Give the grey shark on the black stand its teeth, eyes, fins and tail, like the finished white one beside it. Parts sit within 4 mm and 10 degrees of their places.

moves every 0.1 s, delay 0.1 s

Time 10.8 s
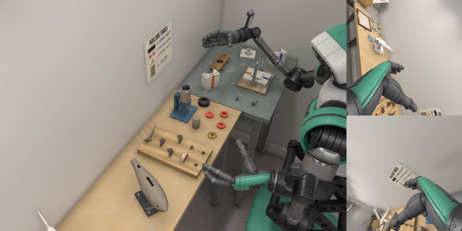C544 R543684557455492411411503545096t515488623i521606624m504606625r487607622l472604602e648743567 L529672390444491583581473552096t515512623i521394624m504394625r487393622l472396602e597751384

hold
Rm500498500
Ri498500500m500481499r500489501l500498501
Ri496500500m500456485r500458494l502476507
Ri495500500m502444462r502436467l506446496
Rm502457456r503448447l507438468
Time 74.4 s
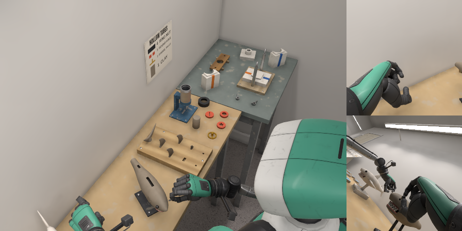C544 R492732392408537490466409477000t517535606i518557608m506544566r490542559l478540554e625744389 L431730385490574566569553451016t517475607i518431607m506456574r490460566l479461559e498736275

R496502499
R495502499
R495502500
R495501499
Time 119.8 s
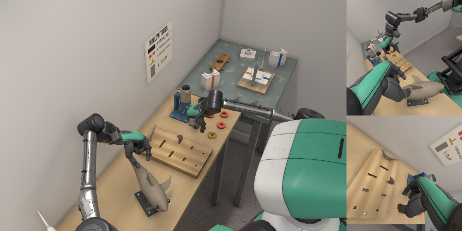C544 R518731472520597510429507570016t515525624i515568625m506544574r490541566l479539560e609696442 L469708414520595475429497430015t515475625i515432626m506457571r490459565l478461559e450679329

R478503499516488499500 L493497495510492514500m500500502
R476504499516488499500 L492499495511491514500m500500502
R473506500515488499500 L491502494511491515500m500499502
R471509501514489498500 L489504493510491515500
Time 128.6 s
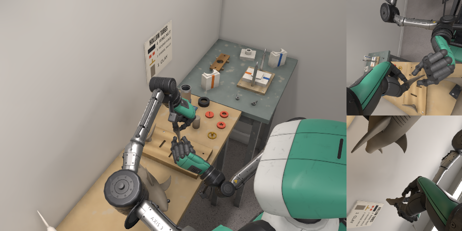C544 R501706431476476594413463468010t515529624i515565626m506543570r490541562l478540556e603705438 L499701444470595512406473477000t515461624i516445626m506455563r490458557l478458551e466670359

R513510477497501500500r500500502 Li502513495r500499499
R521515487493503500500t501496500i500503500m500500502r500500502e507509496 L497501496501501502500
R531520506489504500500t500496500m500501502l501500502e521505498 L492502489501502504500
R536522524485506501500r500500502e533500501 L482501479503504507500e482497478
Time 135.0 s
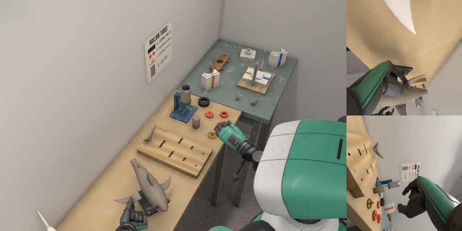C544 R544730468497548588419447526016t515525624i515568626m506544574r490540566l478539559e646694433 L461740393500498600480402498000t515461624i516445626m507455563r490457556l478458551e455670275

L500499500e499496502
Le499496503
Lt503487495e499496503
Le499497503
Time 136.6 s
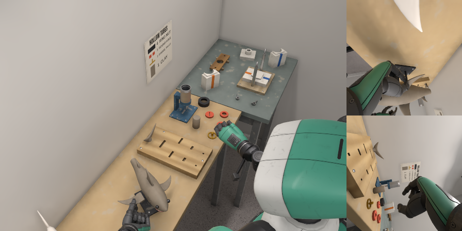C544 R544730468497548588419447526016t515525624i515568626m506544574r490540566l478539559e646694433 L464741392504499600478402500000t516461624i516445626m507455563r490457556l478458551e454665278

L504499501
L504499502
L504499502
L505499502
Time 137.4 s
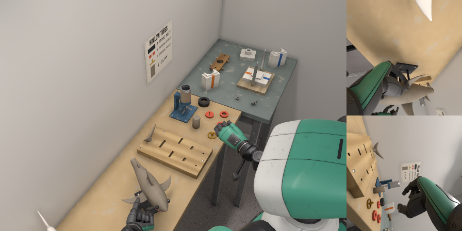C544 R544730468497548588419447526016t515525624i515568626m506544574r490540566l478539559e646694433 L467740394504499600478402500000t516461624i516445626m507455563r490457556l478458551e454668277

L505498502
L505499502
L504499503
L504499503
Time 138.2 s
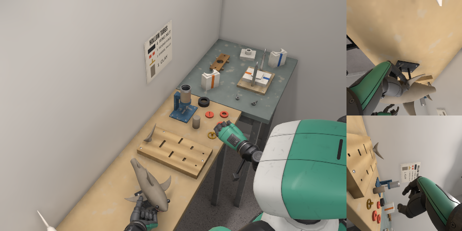C544 R544730467497548588419447526016t515525624i515568626m506544574r490540566l478539559e646694433 L470740395504499600478403500000t516461624i516445625m507455563r490457556l478458551e454671277

L500499500
hold
hold
hold
R490501501498499499500i499501500 L502499501500501500500t501494498i501506498
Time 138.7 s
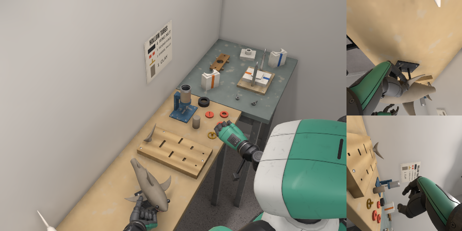C544 R544730468497548588419447526016t515525624i515568626m506544574r490540566l478539559e646694433 L469740395504499600478403500000t515461624i516445625m507455563r490457556l478458551e454670277

R478502503495498498500 Lt501500500i500501500
R462503507491497496500i500501500 Lt500501500i500499500
R451504509488497494500 Lt499501500i500498500
R444506510485497492500 L501500501t499502500i500498500
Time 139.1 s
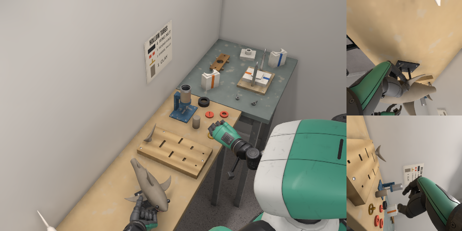C544 R536732469497553585417451528016t515525624i515569626m506544574r490540566l478539559e640696436 L470740395505499600478403500000t516462624i516444626m507455563r490457556l478458551e454669278

R441506510483497492500e446498515 Lt499503500i499497500
R441506511481497493500 L501501500t500507500i499493500m500501504r500500503l501502502
R442506510481498494500 L501501499t500506500r500501504l501502503
R447507508481499496500 L500501492m500501508r500502507l501502506
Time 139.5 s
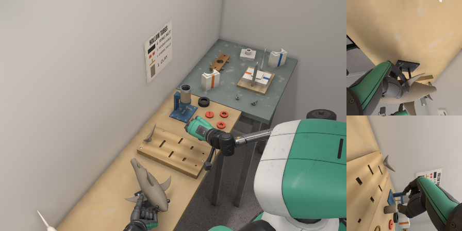C544 R511736473502573568411470535016t515525624i515569626m506544574r490540566l478539559e613696442 L470740395505499600477403500005t515467624i515439626m507456564r490458557l478459552e454670278

R450506507482501497500 L499500485m500500505
R450506507483502499500 L496498483498497499500m500500504r500500504l500501503
R446507507482502500500 L492498485494493498500m500500502r500500502l500500502
R444507506483503501500e439493483 L487498489491490496500t500505500i500496500m500500502r500500502l500500502
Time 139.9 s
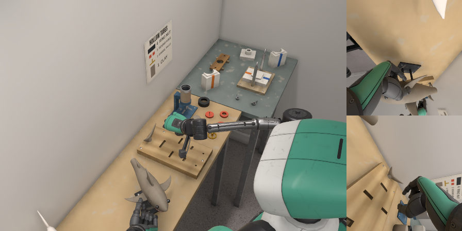C544 R490739475506587548411482542016t515525624i515569626m506544574r490540566l478539559e592695439 L469740390503501600476403501009t515470624i515436626m507456571r490459564l479461557e456666274

R445507505485503502500 L482497494489487496500m500500502
R454508503488502502500 L479496498488485496500m500500502e499481509
R469509502491502502500 L479495500489483497500r500501501e498490507
R483507501495501501500 L480494501491481499500m499500502
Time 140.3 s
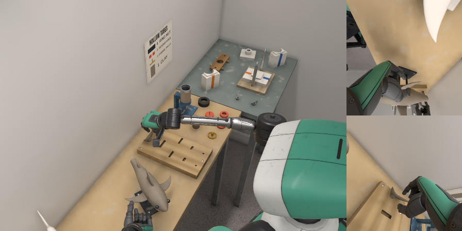C544 R470743476506595529413491548016t515525624i515569626m506544574r490540566l478539559e570692430 L461739388485516598470405511016t515475624i515432626m507456573r490459565l479461559e456658277

L481494501495480501500
R499502500500500501500 L481494502499480502500
L482495502504481503500
L483495502508481504500
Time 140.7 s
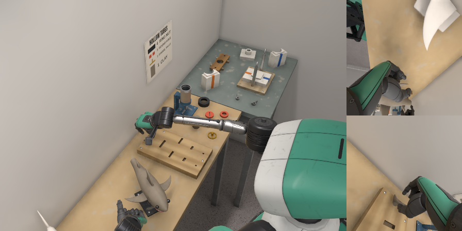C544 R467744476505596526413491549016t515525624i515569626m506544574r490540566l478539559e568692428 L452738388460521589469405508016t515475624i515432626m506456575r490460566l479461559e456670274

L486496502511482504500
L487496502513484504500
L488497501514485504500
L489497500515486504500
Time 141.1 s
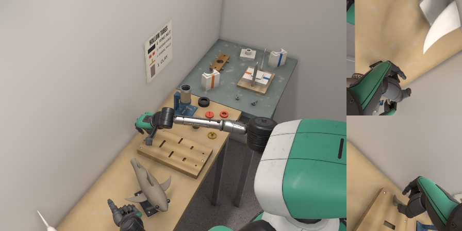C544 R467744476505596527413491549016t515525624i515569626m506544574r490540566l478539559e568692428 L445735389439505579474404487016t515475624i515432626m506456575r490460566l479461559e456680273

L490497500516487503500
L489496499517488503500
L488496498517488503500
L487496496517489502500
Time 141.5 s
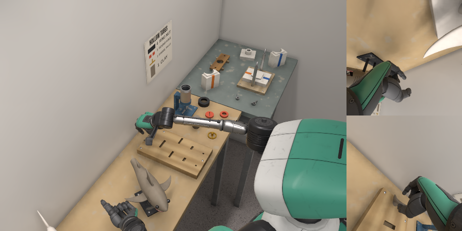C544 R467744476505596527413491549016t515525624i515569626m506544574r490540566l478539559e568692428 L440733388426487566482409462016t515475624i515432626m506456575r490460566l479461559e458690272

L484496494516490502500
R500499500 L482497492513491501500
L482497493510493501500
L487498496506496501500
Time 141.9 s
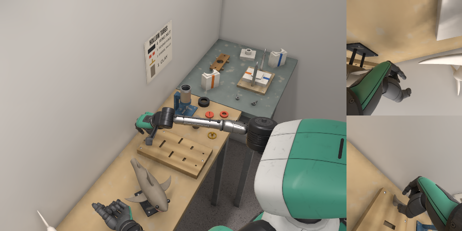C544 R467744476505596527413491549016t515525624i515569626m506544574r490540566l478539559e568692428 L434731386418474552490419443016t515475624i515432626m506456575r490460566l479461559e461695270

L493498498
L499499499501500500500
hold
hold
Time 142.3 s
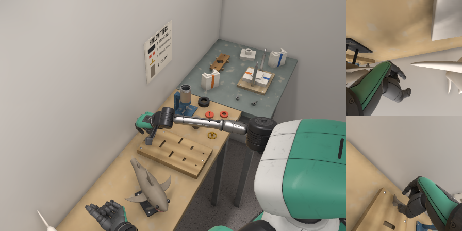C544 R467744476505596527413491549016t515525624i515569626m506544574r490540566l478539559e568692428 L431731385418471549491421439016t515475624i515432626m506456575r490460566l479461559e461695270

R501508502t500502501i499497500
R501515503t500504500i500494500
R501517502t500505500
R500512500t500506500i500494500
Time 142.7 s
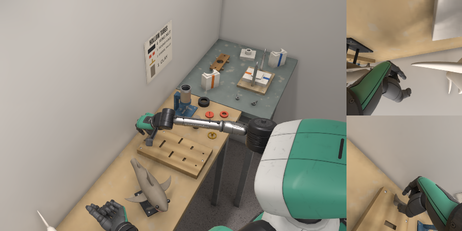C544 R468747477505596527413491549014t515527625i515567626m506544574r490540566l478539559e567693427 L431731385418471549491421439016t515475624i515432626m506456575r490460566l479461559e461695270

R500507500i500494500
R500504500t500504500i501494500
Rt500505500i501494500
R500501500t500505500i501494500
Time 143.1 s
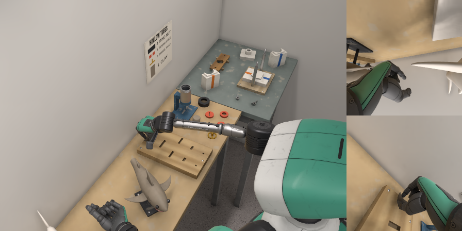C544 R468751477505596527413491549004t515533625i516558626m506544574r490540566l478539559e566695426 L431731385418472549491421439016t515475624i515432626m506456575r490460566l479461559e461695270

Rt500505500i501494500
Rt500501499i500496499
Rt501506498i501493497m500500499r500500499l501500499
Rt501511496i502489495m500500497r500500497l501500497
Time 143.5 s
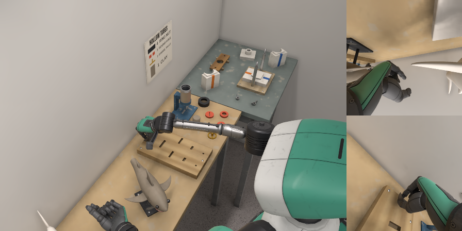C544 R467751477505596527413491549000t515534625i516554626m506544574r490540566l478539559e566695426 L431731385418471549491421439016t515475624i515432626m506456575r490460566l479461559e461695270

Rt502516495i502490495
Rm500500497r500500497
Rt502516495i502487495m500500497r500500497l501501497
R500495500t502514496i502485495m500500497 L503498503500499500500
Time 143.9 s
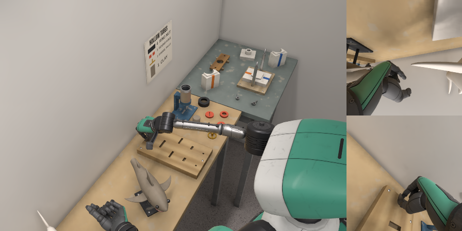C544 R468751477505596527413491549000t515537624i516555626m506544571r490540563l479539557e566695426 L431731385418472549491421439016t515475624i515432626m506456575r490460566l479461559e461695270

R500488500m500500497r500500497 L508495508501498500500
R500481499500501500500m500500497r500501497l500500498 L514486516503497499500
R501477498498502500500 L518473523504496498500
R504474491495503499500m500500497r500501497l500500498 L520462526505494498500
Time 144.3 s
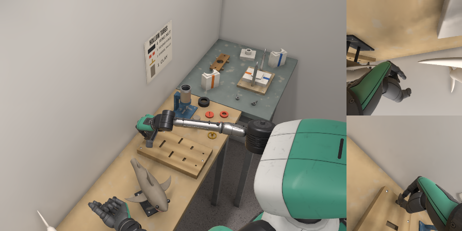C544 R468747477505596527413491549000t515537624i516554626m506544567r490540560l479540554e567694427 L434729388416471546492422438016t515475624i515432626m506456575r490460566l479461559e463702272

R510474482490506498500 L520456526505494498500
R514475475486509497500m500500497r500501498l500501499 L521455525506493498500
R514478474484510497500 L522455524507492498500
R513482476483510496500 L527457523508490498500
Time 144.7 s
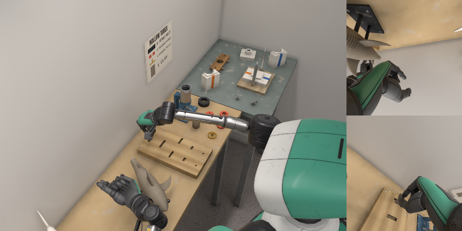C544 R472736469509599512418501558000t515537625i516554626m507544564r490541557l479540552e570690431 L442710399411470535497428431016t515475624i515432626m506456575r490460566l479461559e466721291

R511485479483511496500m500501499r500501499l500501499 L533461523509488498500
R510486482483511497500 L540468522509487498500
R509487484483511497500e498493500 L546476521508486498500
R509488485483511497500e498493500 L551486520506487500500
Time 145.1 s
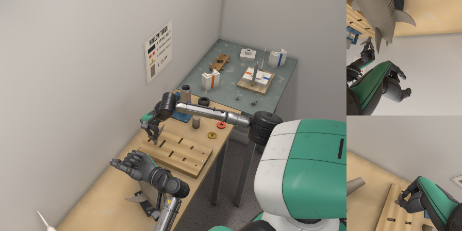C544 R476730460513598488428518567000t515537625i516554626m507545563r490542556l478542551e570688431 L456695407406469516507437423016t515475624i515432626m506456575r490460566l479461559e475731320

R509488486483511497500e498493500 L553497519503489502500
R509488486483511498500 L552507517501492505500e541511538
R509488486484511498500 L551516515497495507500e540512524
R510488485484511498500 L549524514494498508500
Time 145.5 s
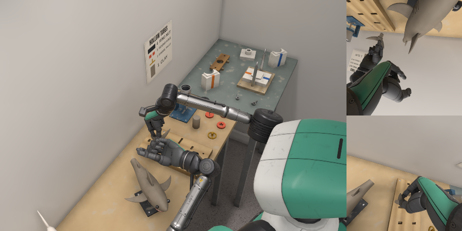C544 R479726454513593466438534571000t515537625i516554626m507545563r490542556l478542551e570686431 L474693413406467502519441422016t515475624i515432626m506456575r490460566l479461559e485734335

R511487484484511498500 L545529514492501510500
R511486482484510498500 L539535515491503511500
R512485480485510498500 L535539516489504512500
R512485480488508498500 L531541518489506512500
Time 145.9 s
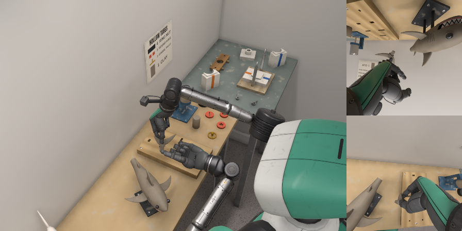C544 R483721447508583445450551570000t515537625i516554626m507545563r490542556l478542551e571687432 L492704418411455506527437427016t515475624i515432626m506456575r490460566l479461559e496737340

R511487482491506499500 L527543520488507512500
R508490488494503499500e508499505 L519541522489507512500
Re505497503 L510537525490507511500
L499526523491506509500
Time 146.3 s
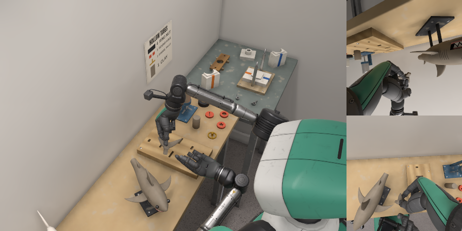C544 R487715439504575434457561567000t515537625i516554626m507545563r490542556l478542551e576688435 L505722428423440522534432436016t515475624i515432626m506456575r490460566l479461559e500738341

R499500500500500500500 L492512516493505507500
L491501509496503504500
hold
hold
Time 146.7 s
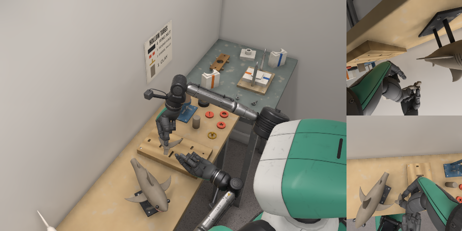C544 R487715439504575434457561566000t515537625i516554626m507545563r490542556l478542551e576688435 L503726435430436531537430439016t515475624i515432626m506456575r490460566l479461559e498737342

hold
hold
L495492504499499500500t500497500i500504500
L491484508499497500500t500495500i500506500
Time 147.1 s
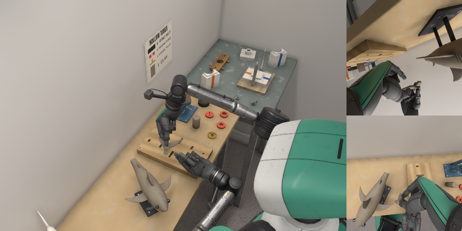C544 R487715439504575434457561566000t515537625i516554626m507545563r490542556l478542551e576688435 L502725435430436531537429440015t515474624i515432626m506456575r490460566l479461559e498737342

L488481509i500506500
L488486507t500496500i500507500
L490491504t500496500i501507500
L494495501t500496500i501507500
